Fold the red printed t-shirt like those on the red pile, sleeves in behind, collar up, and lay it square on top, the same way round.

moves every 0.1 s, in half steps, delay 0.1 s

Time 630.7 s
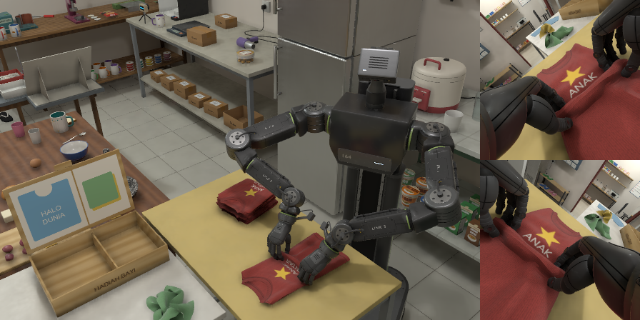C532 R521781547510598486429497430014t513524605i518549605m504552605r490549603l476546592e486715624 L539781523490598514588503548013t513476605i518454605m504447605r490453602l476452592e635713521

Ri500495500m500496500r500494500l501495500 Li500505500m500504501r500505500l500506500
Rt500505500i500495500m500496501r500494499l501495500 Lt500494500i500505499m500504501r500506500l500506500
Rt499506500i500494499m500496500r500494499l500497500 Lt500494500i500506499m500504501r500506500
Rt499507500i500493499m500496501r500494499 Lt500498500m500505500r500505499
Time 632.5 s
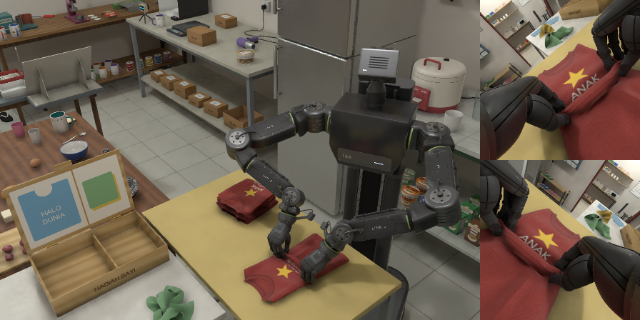C532 R521781547510598486429497430002t514527605i518542605m506542605r489537602l477540592e486715625 L539781524489598514588503548002t513473605i518459605m501458605r489460602l477460592e635713521

hold
Lt505460479
hold
hold
Lt505460478
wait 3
R501498502 L502500499
R501492502 L502494499
R500484500 L502486499
R500478500 L502478499
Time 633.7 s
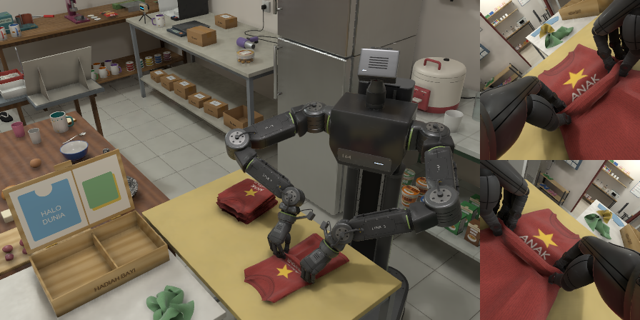C532 R521780547511598486429498430002t514527605i518542605m506542605r489537601l477540592e486714625 L538781523490598514588502548002t513473605i518458605m501458605r489460602l477460592e635713521

R498470501 L500470500
R497466499 L499466498
R496460497 L496462497
R495458496 L495458496
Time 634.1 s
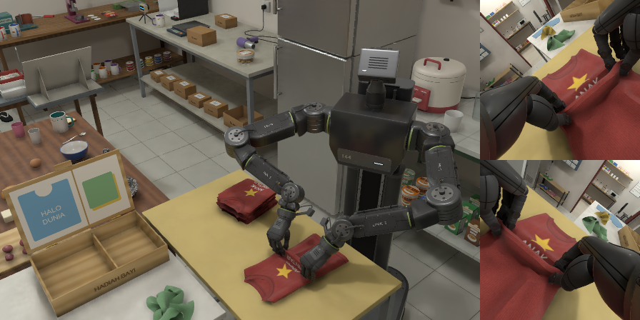C532 R521776547511598486429497430002t514527605i518542605m506542605r489536601l477540592e486713626 L538776523490599514588502548002t513473605i518458605m501458605r489460602l477460592e635711521

R493454495 L493454495
R490452494 L492450493
R489450492 L489448492
R488448490e497470499 L489448492e494468501
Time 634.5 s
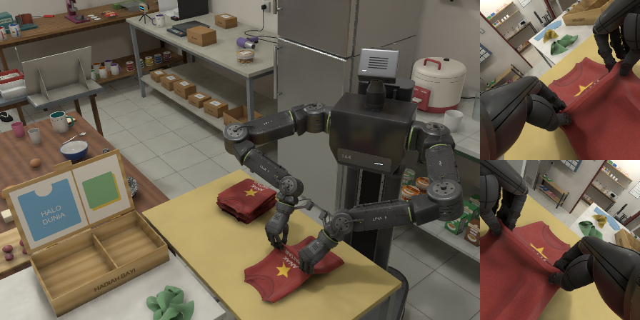C532 R519768546511598486429498430002t514527605i518542605m506542605r489536601l477540592e485710627 L537768522490598514588502548002t513473605i518458605m501458605r489460602l477460592e635707521

R488446490 L488448490e489468501
R486448491 L487448489e489470501
R486450491e499480503 L487450489e488474504
R486454491e500482500 L488454490
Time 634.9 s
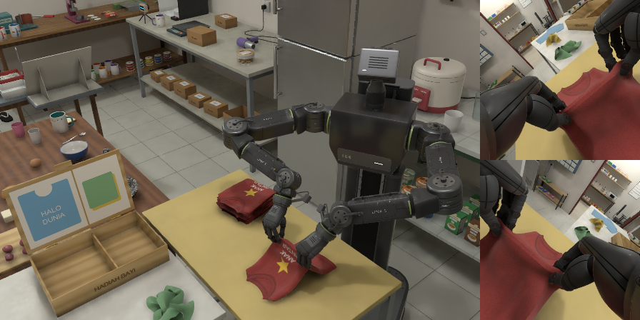C532 R517760544511598486429498430002t514528605i518542605m506542605r489536601l477540592e484704627 L534760520490598514588502548002t513473605i518458605m501458605r489460602l477460592e633701521

R488458490e499478498 L489458492
R489464492e501474497 L490464494e490490503
R495476496 L495474496e492492502
L499486498e498498501
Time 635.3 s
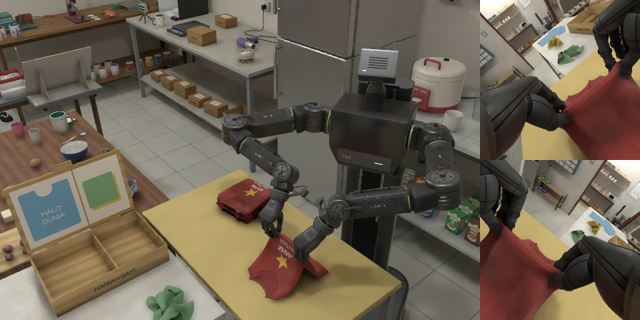C532 R514753542511598486429498430002t514528605i518542605m506542605r489536601l477540592e484701628 L532753518490598514588502548002t513473605i518458605m501458605r489460602l477460592e632698521

Le498498501
hold
R501498502
hold
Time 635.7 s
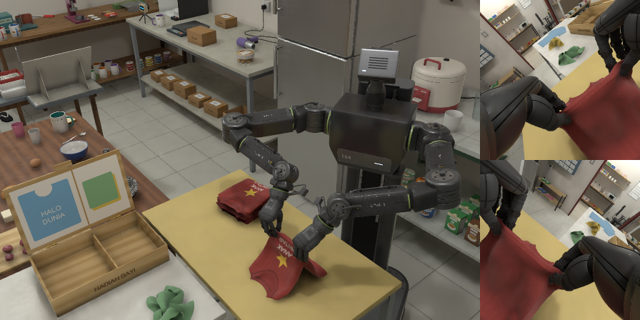C532 R514752542511598486429498430002t514528605i518542605m506542605r489536601l477540592e484700628 L532752518490599514588502548002t513473605i518458605m501458605r489460602l477460592e632697521

hold
hold
R503498501
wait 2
R500492500 L502492499
R499484498 L499484498
R497476499e503484496 L499476498
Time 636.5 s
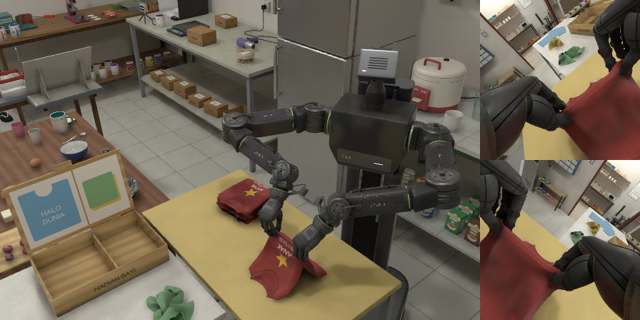C532 R514752542511598486429498430002t514528605i518542605m506542605r489536601l477540592e484700628 L532752518490598514588502548002t513473605i518458605m501458605r489460602l477460592e632697521

R497472499e503478496 L499472498
R497470499e502472499 L499470498
R496466497e504470495 L496466497
R496464497e506464494 L496464497
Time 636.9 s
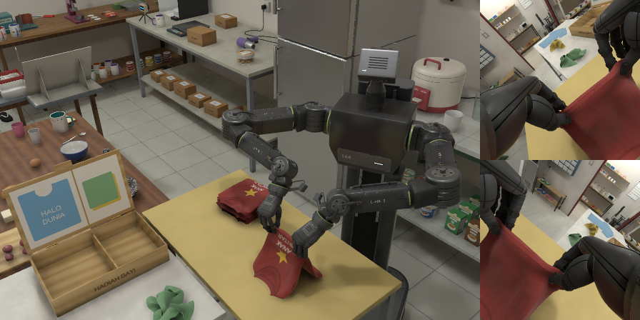C532 R513747542511598486429498430002t514528605i518542605m506542605r489536601l477540592e484695628 L531747517490598514588502548002t513473605i518458605m501458605r489460602l477460592e631695521

R495460496e505462497 L495460496
R495458496e504466500 L495458496
R495456496e504472500 L495456496
R495456496e506468499 L495456496
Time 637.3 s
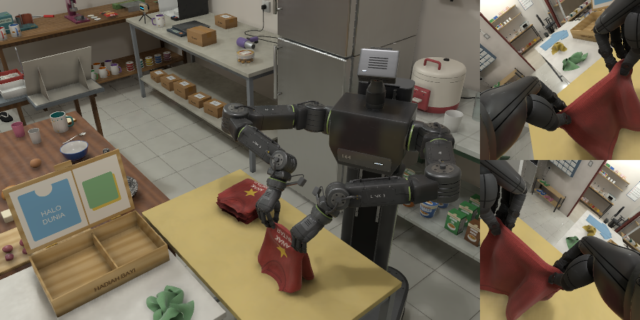C532 R512741541511598486429498430002t514528605i518542605m506542605r489536601l477540592e485690628 L530741516490598514588502548002t513473605i518458605m501458605r489460602l477460592e631692522

R495454496e508464498 L495454496
R495452496e508466498 L494452497
R494452497 L495452496
R494452497 L495454496
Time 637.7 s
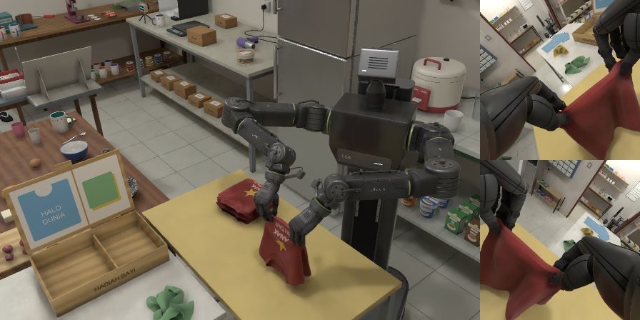C532 R511733540511598486429498430002t514528605i518542605m506542605r489536601l477540592e486684629 L528733516490598514588502548002t513473605i518458605m501458605r489460602l477460592e629689523

R493452495e508472498 L495454496
R494454494e511464499 L494454497
R495456496e511466499 L495454496
R495456496e510474497 L495456496
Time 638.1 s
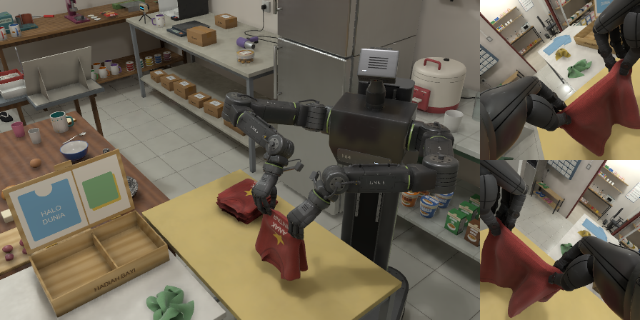C532 R509725539511598486429498430002t514528605i518542605m506542605r489536601l477540592e487680630 L527726515490598514588502548002t513473605i518458605m501458605r489460602l477460592e628686524

R496458497e509474500 L495458496
R496460497e511472499 L495460496
R496462497e511472499 L496464497
R498466496 L496466497
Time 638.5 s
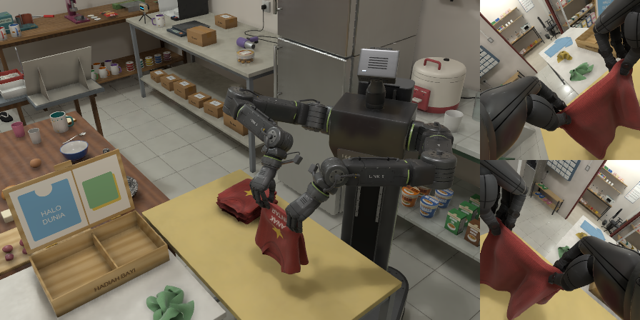C532 R508719538511598486429498430001t514528605i518542605m506542605r489536601l477540592e488675630 L526719514490598514588502548002t513473605i518458605m501458605r489460602l477460592e626683525

R498468496 L499468498
R498472496 L499472498
R499476498 L499476498
R500482500 L500484500
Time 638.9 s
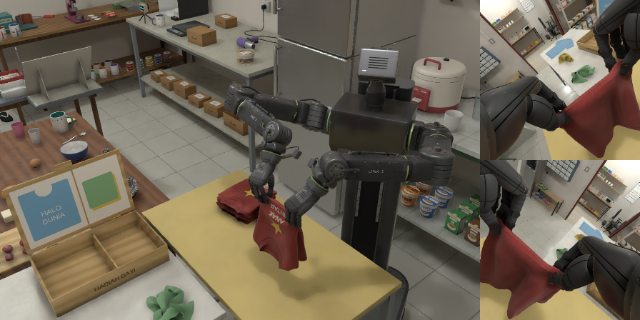C532 R507714537511598486429498430001t514528605i518542605m506542605r489536601l477540592e489672630 L525714513490598514588502548002t513473605i518458605m501458605r489460602l477460592e625681526

hold
hold
hold
hold
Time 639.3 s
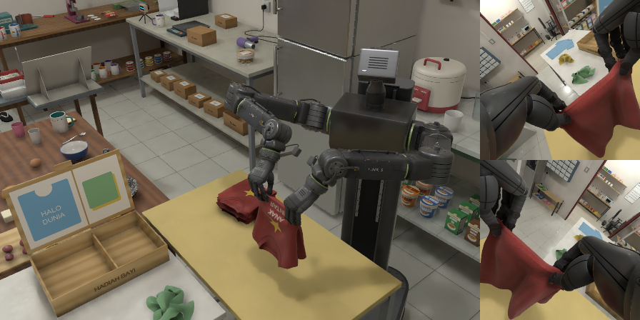C532 R507712537511598486429498430001t514528605i518542605m506542605r489536601l477540592e489671630 L525712513490598514588502548002t513473605i518458605m501458605r489460602l477460592e624681526

hold
hold
hold
hold
hold
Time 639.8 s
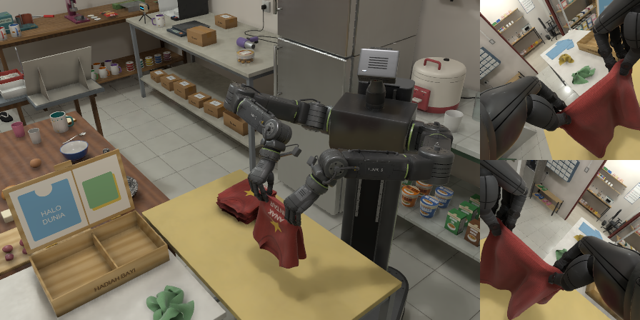C532 R507712537511598486429498430001t514528605i518542605m506542605r489536601l477540592e489671630 L525712513490599514588502548002t513473605i518458605m501458605r489460602l477460592e624681526

B497496498
B490490494
B482482490
L499494512 B475474485
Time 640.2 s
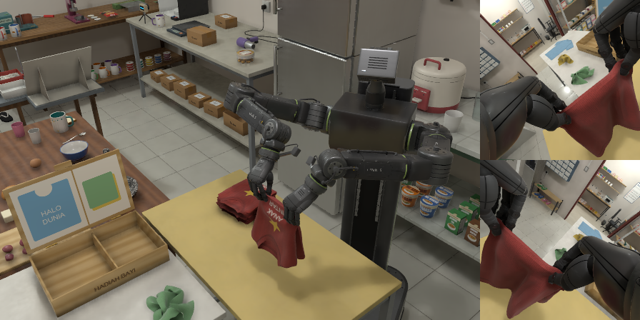C532 R506712539510599486428498430001t514528605i518542605m506542605r489536601l477540592e489671634 L523713515490598515588502547002t513473605i518458605m501458605r489460602l477460592e623681529

B469467481
B464462478
B459458476
B456455474
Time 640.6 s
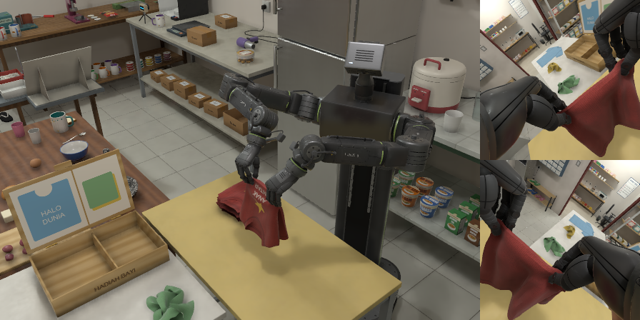C532 R493712568510598485424498435002t514528605i518542605m506542605r489536601l477540592e482671668 L509712543491598515591502542002t513473605i518458605m501458605r489460602l477460592e608680553

B454453473
B453452472
B454453473
B457456474
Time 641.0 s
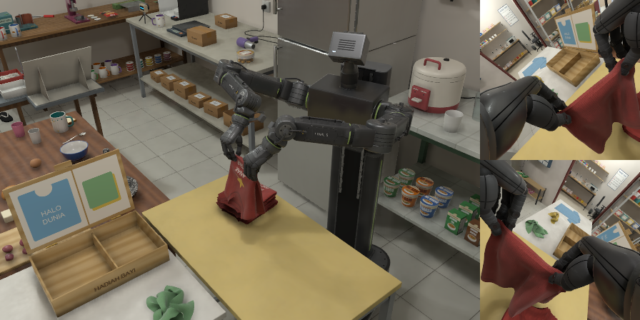C532 R481712602509598484419498441002t514528605i518542605m506542605r489536601l477540592e478671697 L495712575492599515594502535002t513473605i518458606m501458605r489460602l477460592e596680574

B461459476
B465464479
B471470483
B477476487
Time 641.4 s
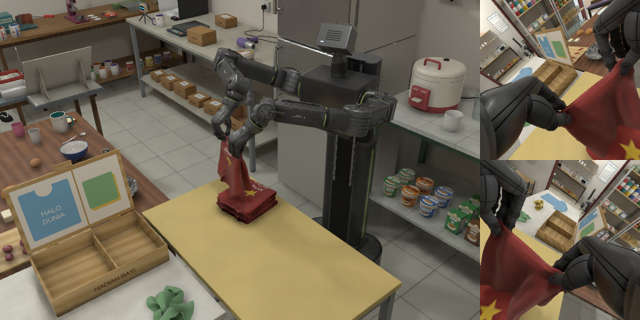C532 R472712636507598484415498447001t513528605i518542605m506542605r489536601l477540592e475671730 L484712608493599516596502528002t513472605i518458606m501458605r489460602l477460592e584681600

B485483491
R503500496 B492492495
hold
hold
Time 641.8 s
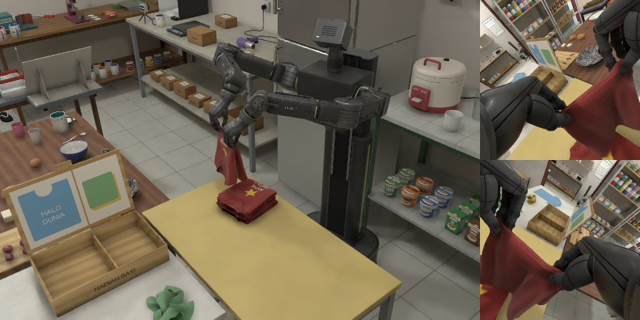C532 R469712650507598483414497449001t513528605i518542605m506542605r489536601l477540592e475671744 L480712623494599516597502525002t513472605i518458606m501458605r489460602l477460592e580681610

hold
hold
hold
hold
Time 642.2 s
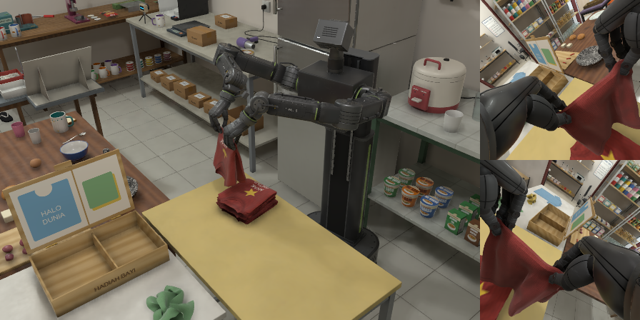C532 R469712649507598484414498449001t513528605i518542605m506542605r489536601l477540592e475671744 L480712621493598516597502525002t513472605i518458606m501458605r489460602l477460592e580681611

hold
hold
hold
hold
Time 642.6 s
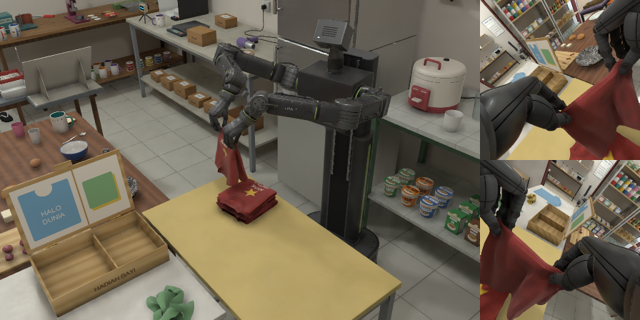C532 R469712649507598484414498449001t513528605i518542605m506542605r489536601l477540592e475671744 L480712622493598516597502525002t513472605i518458606m501458605r489460602l477460592e580681611

hold
hold
hold
hold
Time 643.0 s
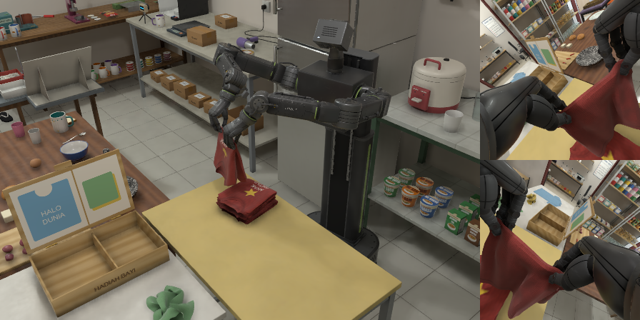C532 R469712650507598484414498449001t513528605i518542605m506542605r489536601l477540592e475671744 L480712622493599516597502525002t513472605i518458606m501458605r489460602l477460592e580681611

hold
hold
hold
hold
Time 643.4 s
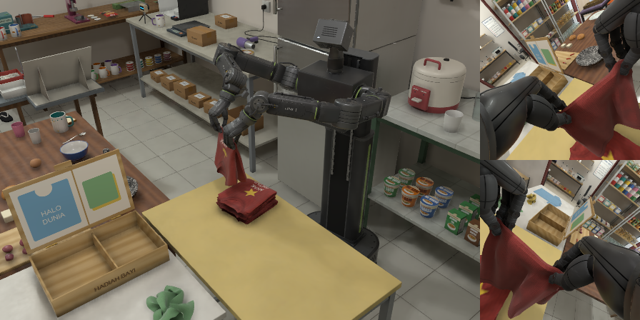C532 R469712649507598484414498449001t513528605i518542605m506542605r489536601l477540592e475671744 L480712622493598516597502525002t513472605i518458606m501458605r489460602l477460592e580681611

hold
hold
hold
hold
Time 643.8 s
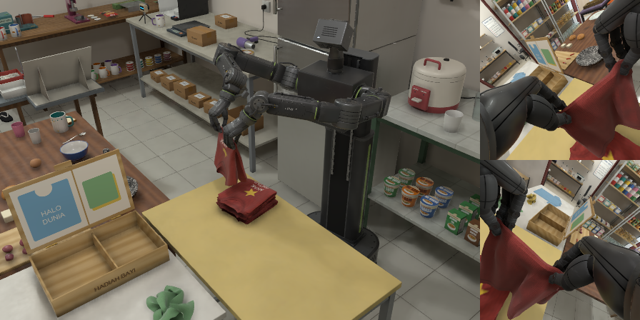C532 R469712649507598484414498449001t513528605i518542605m506542605r489536601l477540592e475671744 L480712622493599516597502525002t513472605i518458606m501458605r489460602l477460592e580681611

hold
R501498493500498500500 L503498494500498500500
R499498485498496501500 L504498486500496500500
R497498477499494503500 L503500480499494503500
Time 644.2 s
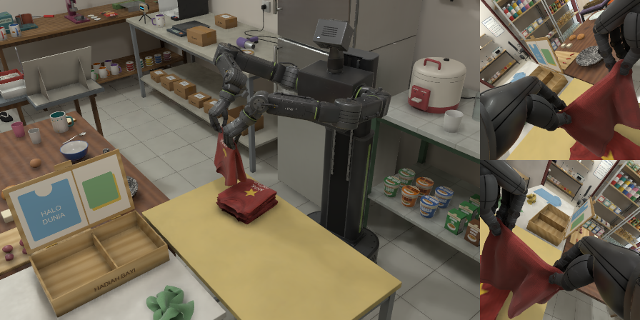C532 R469712649507598484414498449001t513528605i518542605m506542605r489536601l477540592e475671744 L480712621493599516597502526002t513472605i518458606m501458605r489460602l477460592e580681610

R495500473499492503500 L503500476499492503500
R496498471499492503500 L503500476499492503500
R493498470499492503500 L504498473499492503500
R494498467499490503500 L503498471499490503500
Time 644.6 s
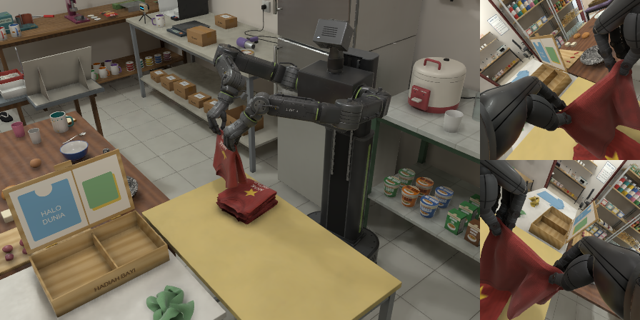C532 R468712645507598484416497446001t513528605i518542605m506542605r489536601l477540592e475672741 L480712618492598515596503529002t513472605i518458606m501458605r489460602l477460592e581681610

R493500465497490504500 L502498470499490503500
R492500464497490504500 L501500468497488504500
R491500462497490504500 L500500466497488504500
R490500460497488504500 L502500465497488504500
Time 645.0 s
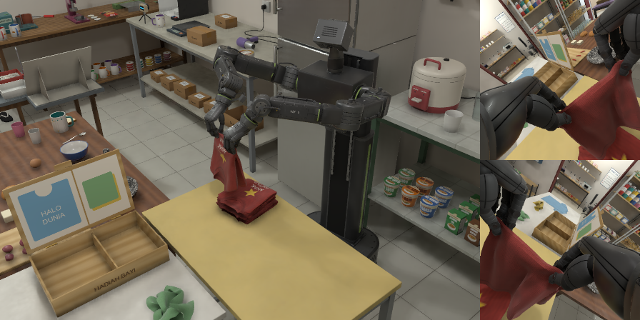C532 R466712639506598483419495441001t513528605i518542605m506542605r489536601l477540592e475672736 L480712613489598514594505535002t513472605i518458606m501458605r489460602l477460592e581681609

R488500456497488504500 L501500463497488504500m503511494
R488500456496488505500e503504464 L499502464497488504500
R487500455496488505500e505504463 L498502462497488504500
R485502456496488505500 L498502462496488505500
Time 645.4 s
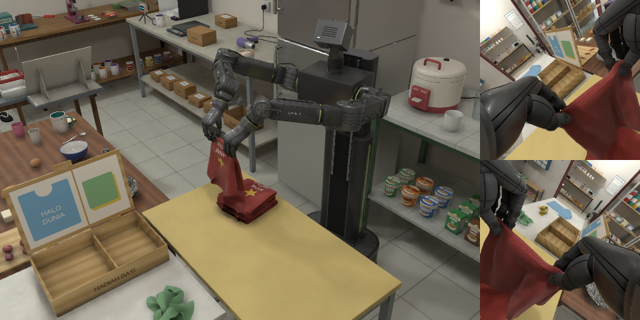C532 R464713632506598483424493436001t514528605i518542605m506542605r489536601l477540592e475673731 L479713606486598512591507541002t513472605i518458606m503458606r489460602l477460592e582682609

R485502456496488505500 L498502462496488505500
R484502454496488505500 L495502462496488505500
R484502454497488506500 L494504460496488505500
R483506452495488507500 L494506460496488505500
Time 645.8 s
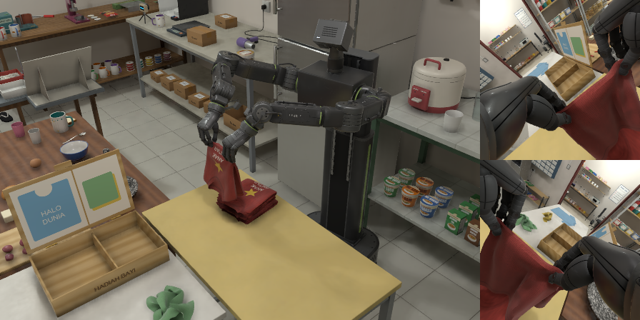C532 R461713624505598481429490430001t514528605i518542605m506542605r490536601l477540592e476674725 L478713600483598509587510547002t513472605i518458606m503457606r489460602l477460592e581683609

R483508450495488507500 L493508458497486506500
R482512449494488506500 L493510458497486506500
R480514450494488506500 L492514459494488506500e484508508
R482516453494490506500 L491518462494488506500
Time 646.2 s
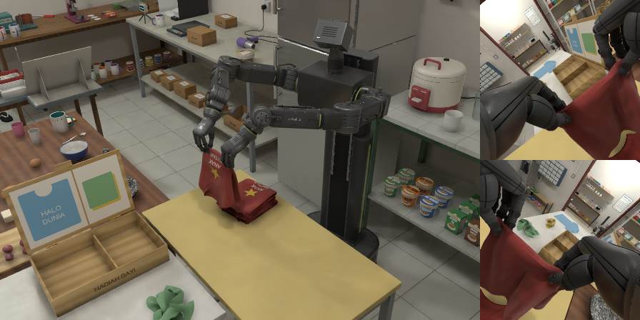C532 R457715615503598480435487426001t514528605i518542606m506542605r490536601l477540592e477678717 L476715592480598506583514554002t513472605i518458606m503457606r489460602l477460592e580684610

R485518458494490506500 L493518465494490506500
R487520468494492506500 L495518473496492505500
R489520476494494506500 L496518480496494505500
R492522481494496506500 L497522486496494505500
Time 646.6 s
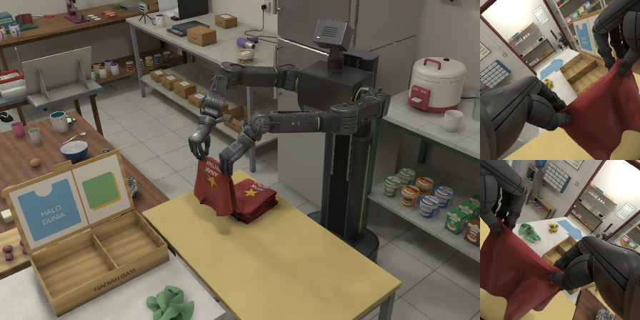C532 R454719607502597477440482422001t514528605i518542606m506542605r490536601l477540592e479683710 L474719585477597501579518558002t513472605i518458606m503457606r489460602l477460592e578686611

R492524486496498505500e506514481 L497524490496496505500
R494526489496498505500 L498528492496498505500
R498530492496498505500 L499530494
R499532494 L499530494497498504500
